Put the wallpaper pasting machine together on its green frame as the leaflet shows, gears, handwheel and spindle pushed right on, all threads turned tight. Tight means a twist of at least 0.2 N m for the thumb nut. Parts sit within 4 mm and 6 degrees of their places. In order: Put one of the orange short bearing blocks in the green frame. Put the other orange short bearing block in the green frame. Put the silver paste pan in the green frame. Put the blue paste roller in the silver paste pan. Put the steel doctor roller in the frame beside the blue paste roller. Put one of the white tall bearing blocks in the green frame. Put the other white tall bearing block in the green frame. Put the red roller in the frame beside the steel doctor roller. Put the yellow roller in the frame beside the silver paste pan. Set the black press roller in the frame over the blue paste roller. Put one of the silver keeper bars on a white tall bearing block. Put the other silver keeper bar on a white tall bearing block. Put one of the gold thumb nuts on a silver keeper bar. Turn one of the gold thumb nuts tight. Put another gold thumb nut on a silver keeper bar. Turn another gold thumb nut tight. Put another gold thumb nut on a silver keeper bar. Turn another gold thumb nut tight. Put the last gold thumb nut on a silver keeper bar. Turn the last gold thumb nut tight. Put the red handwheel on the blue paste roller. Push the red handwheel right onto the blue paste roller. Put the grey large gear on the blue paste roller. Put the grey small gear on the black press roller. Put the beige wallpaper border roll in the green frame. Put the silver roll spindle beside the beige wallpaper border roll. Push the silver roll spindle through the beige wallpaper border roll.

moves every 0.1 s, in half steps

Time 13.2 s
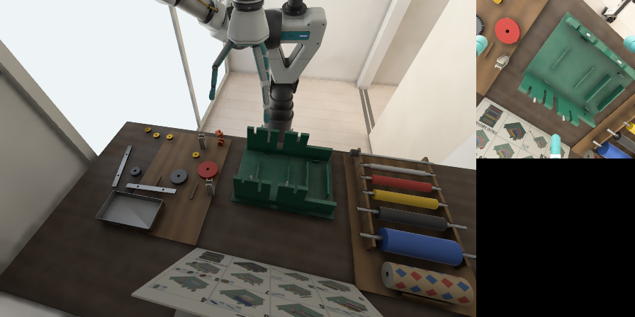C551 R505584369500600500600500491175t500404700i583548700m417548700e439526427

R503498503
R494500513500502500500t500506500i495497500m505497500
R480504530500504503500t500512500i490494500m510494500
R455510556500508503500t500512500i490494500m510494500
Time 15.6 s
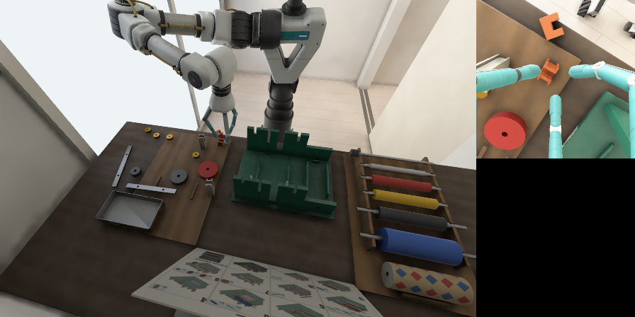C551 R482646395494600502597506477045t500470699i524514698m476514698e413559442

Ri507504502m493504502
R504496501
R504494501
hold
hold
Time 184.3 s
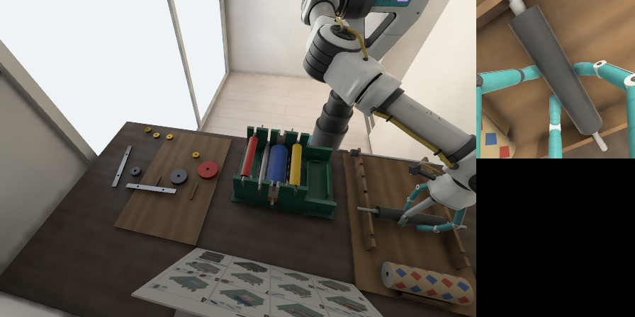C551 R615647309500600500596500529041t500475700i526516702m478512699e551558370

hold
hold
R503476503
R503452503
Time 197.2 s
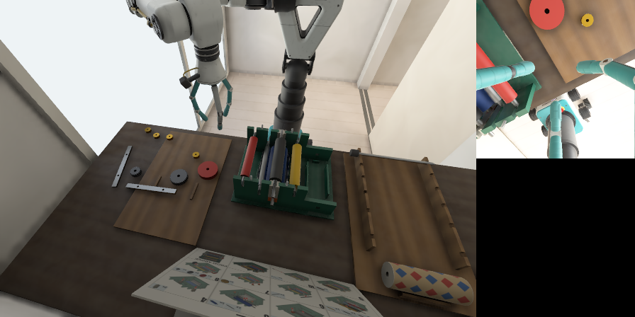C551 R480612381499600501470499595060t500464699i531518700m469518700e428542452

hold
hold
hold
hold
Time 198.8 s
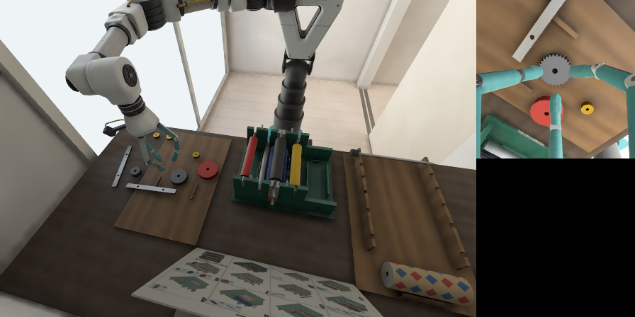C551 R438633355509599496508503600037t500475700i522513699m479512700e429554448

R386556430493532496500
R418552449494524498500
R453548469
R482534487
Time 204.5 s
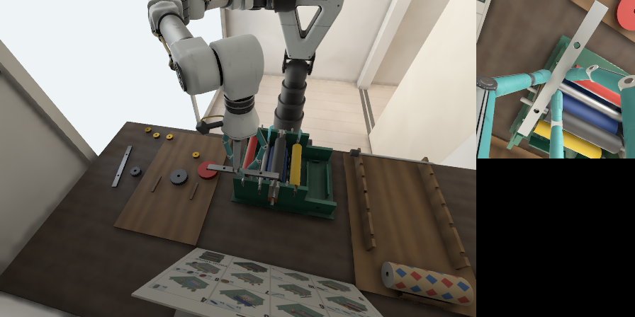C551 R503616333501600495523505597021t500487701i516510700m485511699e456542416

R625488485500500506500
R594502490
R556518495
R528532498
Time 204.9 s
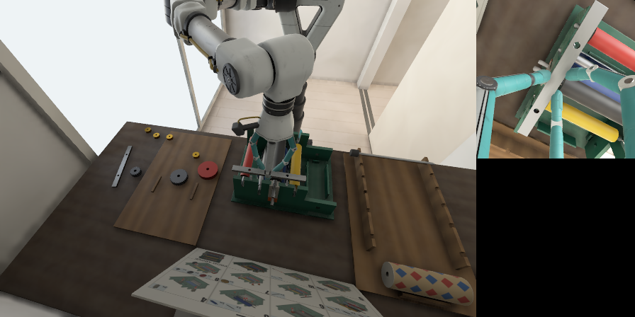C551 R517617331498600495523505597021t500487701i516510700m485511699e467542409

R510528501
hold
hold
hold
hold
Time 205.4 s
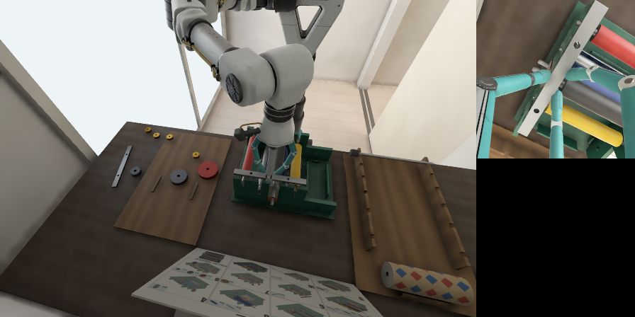C551 R518620331499600495523505597021t500487701i516510700m485511699e468544408

hold
hold
R502498501
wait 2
R503498503499500502500
R505498504496498505500
R505500504493498505500
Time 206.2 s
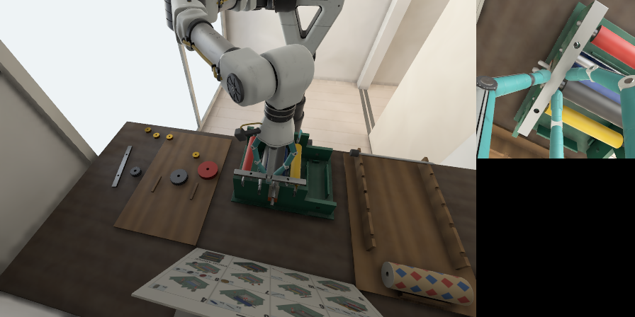C551 R518621331498600494522506597021t500487701i516510700m485511699e468543408

R503502503
R502504501
R503506503
R503508503
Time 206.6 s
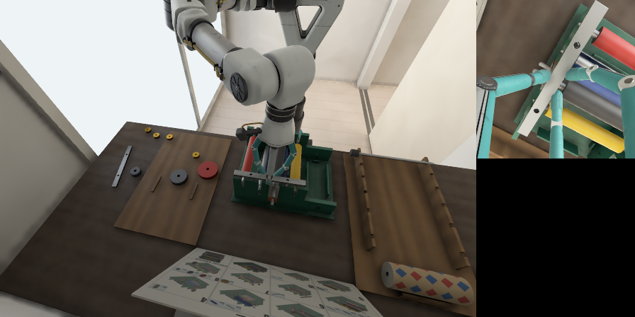C551 R518622331497600492522508597021t500487701i516510700m485511699e467543409

R503508503
R502510501
R502512501
R502512501
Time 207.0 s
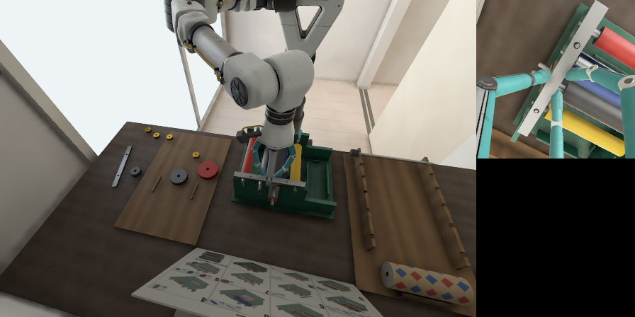C551 R518624331497600492522508597021t500487701i516510700m485511699e467544408

R503510503
R503508503
R503506503
R502504501
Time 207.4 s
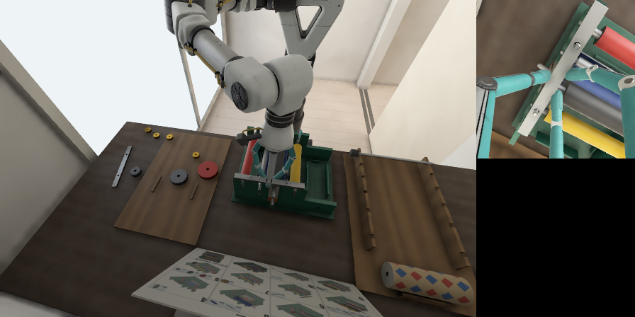C551 R518626331497600492522508597021t500487701i516510700m485511699e467545408

hold
hold
hold
Rt500503499i500499500m500499500
Rt500501500i500500501m500500501
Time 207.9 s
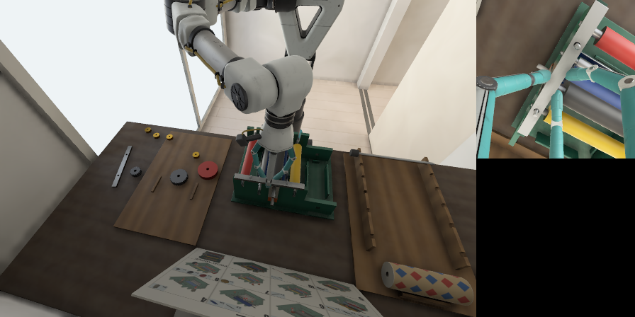C551 R518626331497600492522508597021t500487701i516510700m485511699e467546408

Rt500499500i501500500m499500500
R503494503t500499500i501500500m499500500
R503480503t500498499i502500499m498500499
R503462503t500498500i503501500m497501500
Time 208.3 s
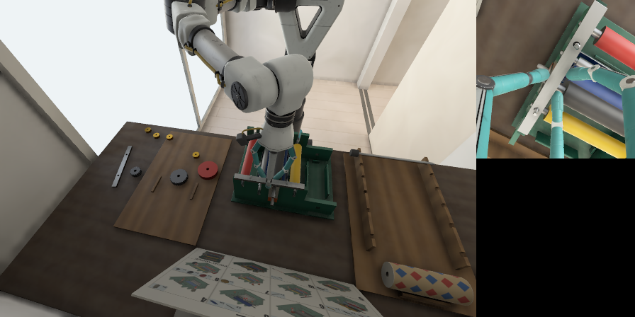C551 R518625331497600492522508597026t500484701i517512700m483512699e467545408

R502448501t500490499i507503500m492503500e506470500
R502448501t500489499i508503500m491503500e504472501
R502462501t500493499i505501500m495502500
R503480503t500499499i500499500m500499500
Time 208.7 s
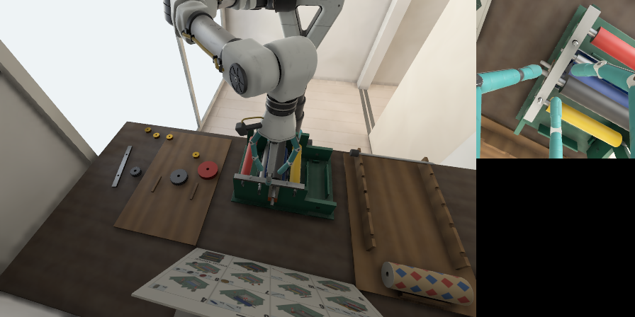C551 R518618331497600492522508597044t500474700i525514700m475515700e467541409

Ri497498500m502498500
Rm503498500
hold
hold
Rt500496501i503502501m497501501
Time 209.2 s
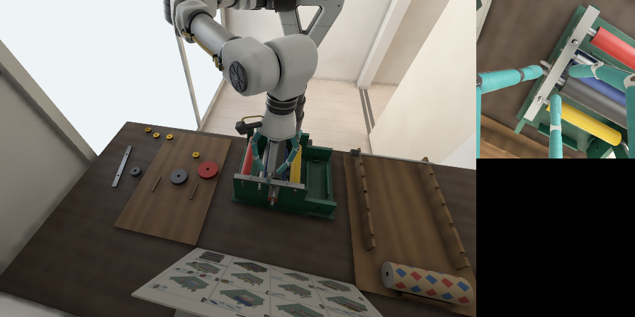C551 R518617331497600492522508597039t500474700i522513700m478513699e467540409

Rt500479504i518510504m482510504
Rt500456504i539523504m461523504
Rt500445499i551529499m449529499
Rt500455495i541524495m459524495
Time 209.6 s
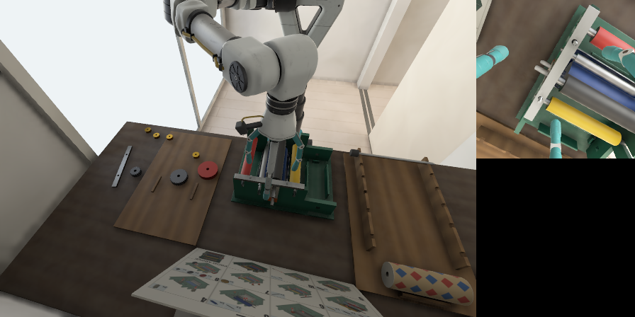C551 R518617331497600492522508597149t500419703i570540703m430540703e467540409

hold
Rt500491498
hold
hold
R482502509502492501500t500507500i496497500m505497500
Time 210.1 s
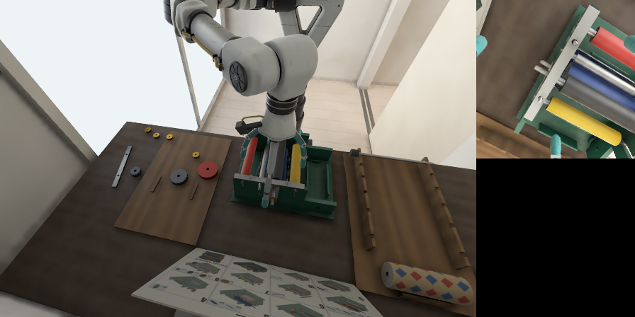C551 R518617331497600492522508597175t500404699i583548700m417548699e467540409

R459508515502484501500t500512500i491494500m510494500
R421516525502470501500t500512500i490494500m511494500
R392522535502458501500t500512500i491495500m510494500
R369526544502448501500t500512500i490495500m510494500
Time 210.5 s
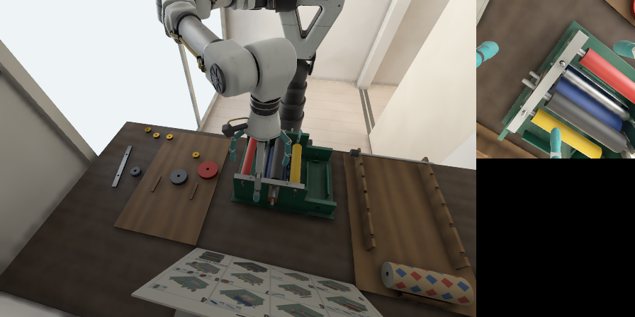C551 R508619334497600493509508599150t500419700i571541700m430541699e460542414

R357530549503444503500t500512500i491495500m510494500
R351532550504442501500t500512500i491495500m511494500
R350532551504440501500t500512500i491494500m511494500
R348532550503440503500t500512500i491494500m511494500
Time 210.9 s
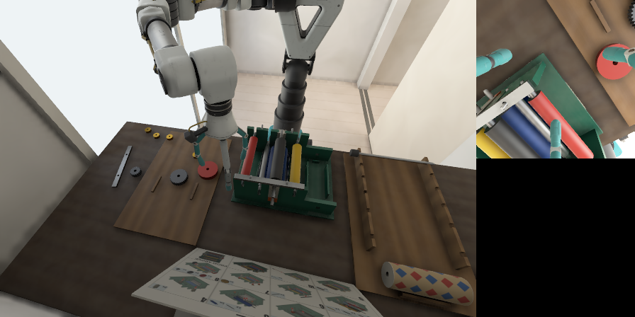C551 R484625342499600494477506597119t500436700i559534700m444533699e445546426

R348532550503438503500t500512500i490494500m511494500
R348532550503438503500t500512500i490495500m511494500e442522579
R348532550503438503500t500512500i490495500m510494500e450520573
R350532551503440503500t500512493i490494500m510494496e457516566
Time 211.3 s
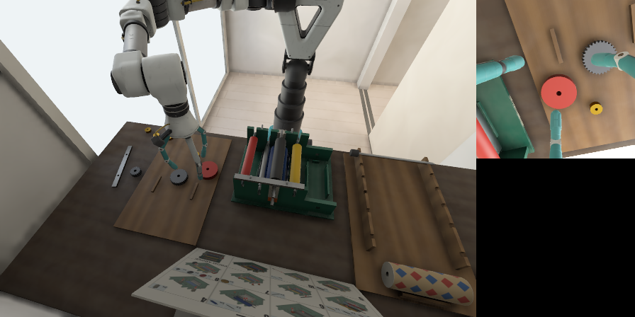C551 R459630350500600495445504583088t500452700i546527700m458525699e434550439

R350532551503440503500t500512483i490494499m510494486
R348532550503440503500t500512472i490494488m510494477
R348532550503438503500t500511477i490494478m510494474
R348530550503438503500t500505487i490494471m508495483
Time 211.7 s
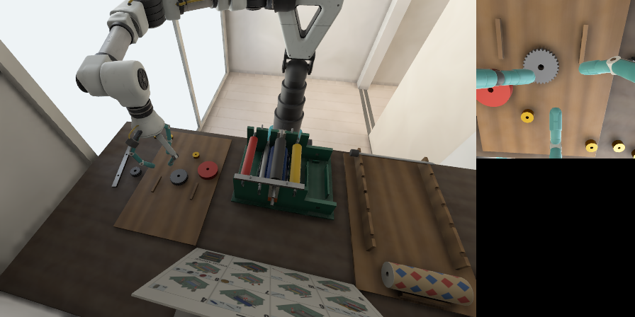C551 R434636358501600497420503561052t500470671i531518687m473516675e429553449

R348530553503438503500t500503496i491495480m502499492
R348530553503440503500t500503499i498499491m502499498
R350532551503440503500i498499499m501499500
R348532550503438503500t500502499i496498499m503498499
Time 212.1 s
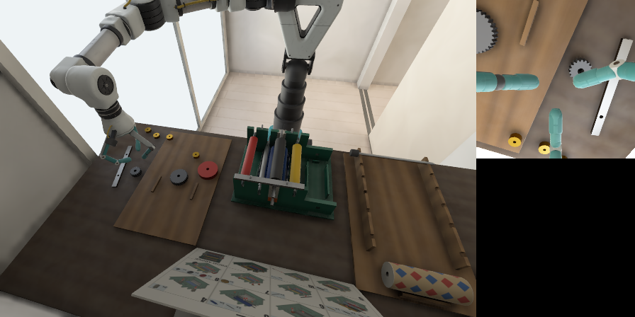C551 R412641365501600498406501534041t500474667i524514668m477513667e426556454

R355534548502440504500t500506497i490494496m508495497
R382550541500452503500t500500501i499500500m500500501
R413568532500466503500i503502501m498502501
R452572520t500497502
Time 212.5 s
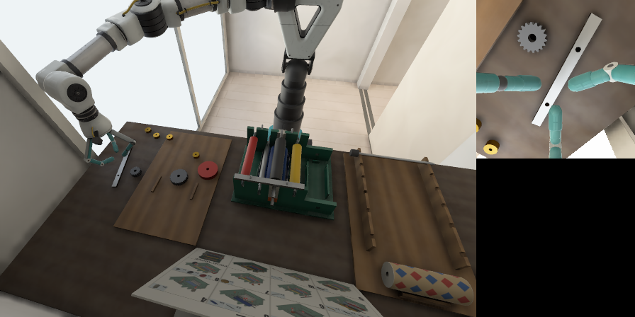C551 R388650372501600500400501503035t500475668i520512667m480512667e428561452

R479564509
R496540505
hold
hold
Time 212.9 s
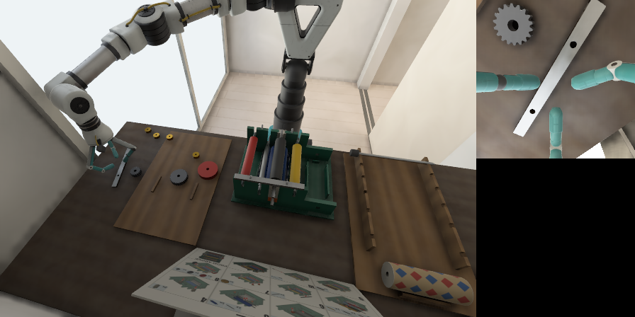C551 R384659373500600500400500499038t500475668i522513667m478513667e429566450

hold
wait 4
R506494502
hold
hold
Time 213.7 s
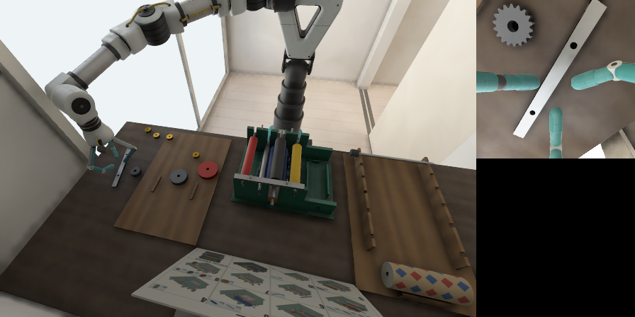C551 R385659373500600500400500499038t500475668i522513667m478513667e429566450

hold
R505508504
R507520504
R507528504
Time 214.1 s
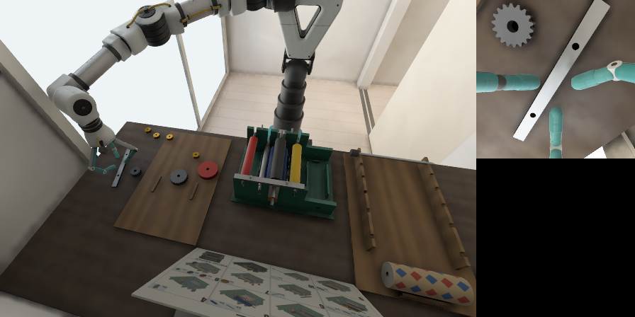C551 R385661373500600500400500499038t500475668i522513667m478513667e429566450

R506528502
R505520504
hold
hold
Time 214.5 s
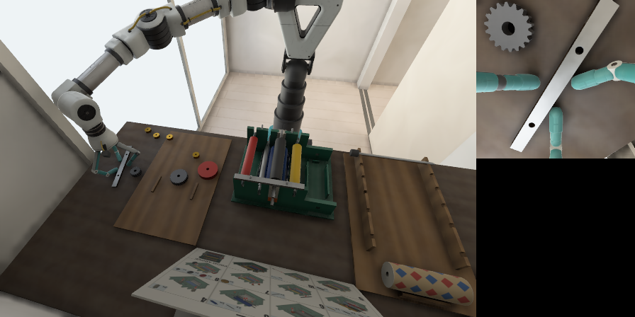C551 R385664373500600500400500499038t500475668i522513667m478513667e430569449

hold
Rt500503500i498499501m502498501
Rt500509500i493496501m507496501
Rt500508500m506496500
Rt500503498i496498498m504498498
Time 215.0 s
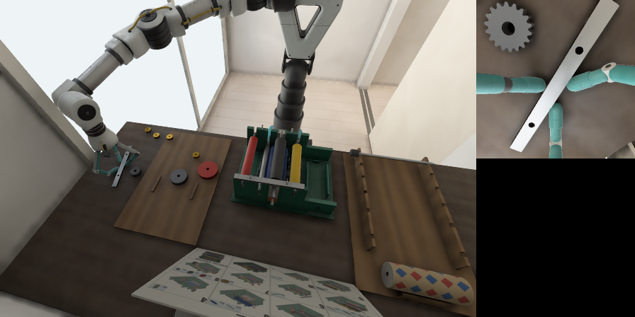C551 R385664373500600500400500499025t500482668i516510668m484510668e430569449

Rt500505497i494496496m507496496
Rt500508496i492495495m509495495
R503498503t500507497m507495497
Rt500507497i495495498
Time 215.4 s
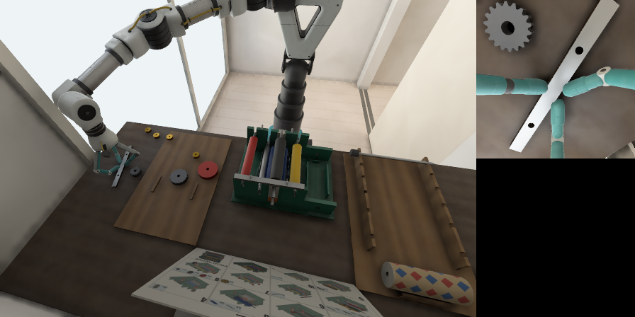C551 R385665373500600500400500499016t500484666i511509665m490509665e430569449

Ri496495498m504495498
hold
hold
R506500502
hold
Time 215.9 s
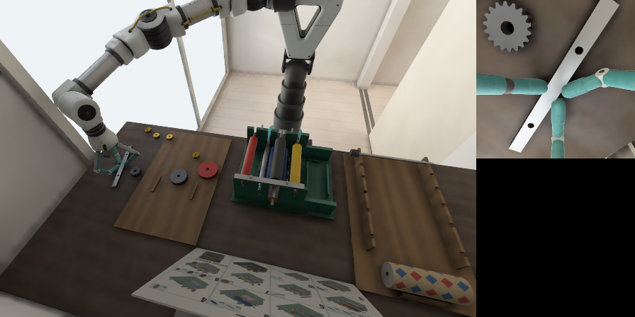C551 R385665373500600500400500499015t500484666i510508665m491508665e430569449

hold
R503498503
hold
hold
hold
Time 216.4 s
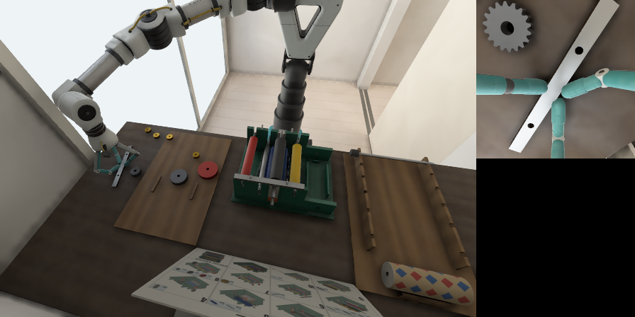C551 R385665373500600500400500499015t500484666i509509665m491509665e430569449

R505476504
R507456504500498500500
R519436503500496500500
R540430505500490500500
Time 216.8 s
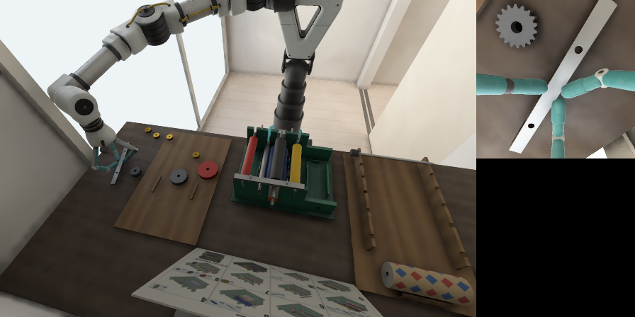C551 R386659374500600500400500498014t500484666i509508665m492508665e428566451

R581438506500480500500
R619448508502470501500
R650454511502462501500
R663458511503458500500
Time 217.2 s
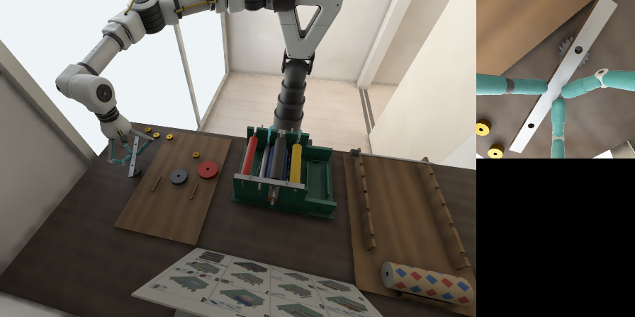C551 R404651374499600500402499481014t500484666i509508665m492508665e424560460

R668458511501456498500
R670458512501456498500
R670460512501456498500
R670458512503456500500e502484491
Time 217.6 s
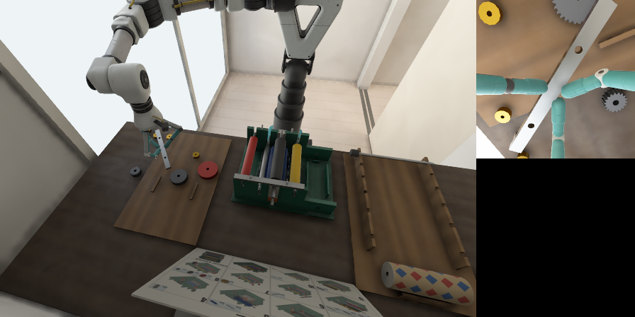C551 R431645376498600500409498458014t500484666i509508665m492508665e423558464

R670458512503456500500e507484477
R670458512503456500500e511484465
R670460512503456500500e515486458
R668460511501456498500e521488444
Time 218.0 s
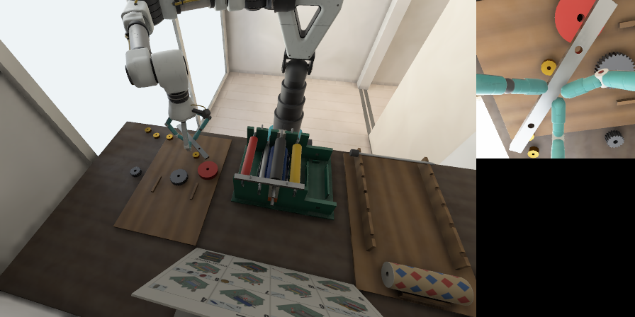C551 R458638378497600500423498437014t500484666i509508665m492508665e424555459

R668460511501456498500e525488440
R668460511503456500500e531488429
R668458511503456500500e538486420
R670460512503456500500e548484412
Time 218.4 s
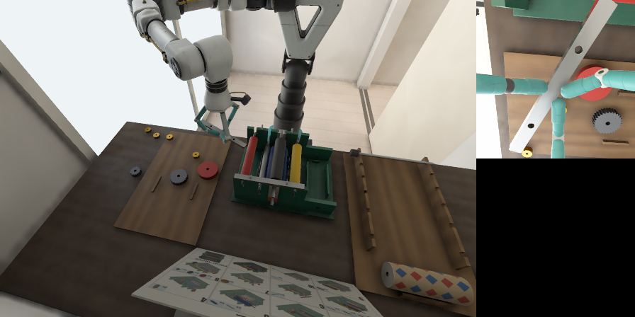C551 R485632379497600501441499420014t500484666i509508665m492508665e429552448

R670460512503456500500e557482407
R670460512501456498500
R667460512501458498500
R658464510501460498500
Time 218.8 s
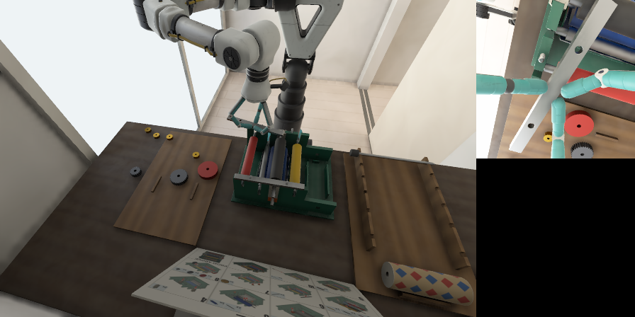C551 R512626381497600501462499408014t500484666i509508665m492508665e440549432

R633476510501466498500
R603490508500474500500
R562512507500484500500
R530530504
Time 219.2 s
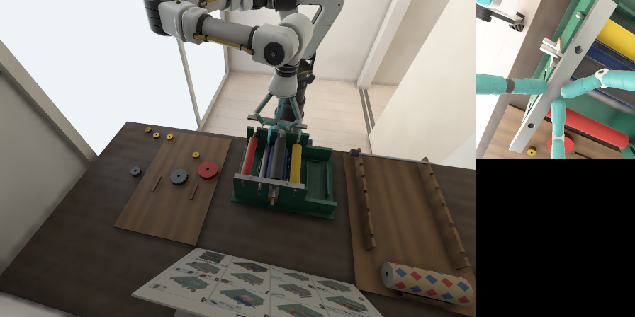C551 R528625382496600501475500403014t500484666i509508665m492508665e451548420

R510528503e504510495
hold
hold
hold
